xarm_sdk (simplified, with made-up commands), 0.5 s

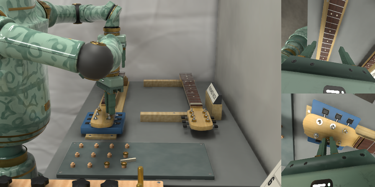R 365 -7 55, 0 0 -100, -52 85 0, 12. L 343 313 141, 0 0 -100, 100 0 0, 75. Base. Camera 502 -1183 469, -3 96 -29, 100 3 -1
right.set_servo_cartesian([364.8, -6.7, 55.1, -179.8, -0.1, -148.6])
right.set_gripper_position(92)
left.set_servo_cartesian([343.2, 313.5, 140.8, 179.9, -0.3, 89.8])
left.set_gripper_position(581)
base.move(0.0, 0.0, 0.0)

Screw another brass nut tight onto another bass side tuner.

right.set_servo_cartesian([365.2, -5.9, 54.6, -179.9, 0.1, -210.2])
right.set_gripper_position(1)
left.set_servo_cartesian([343.4, 313.5, 140.7, 179.9, -0.3, 89.8])
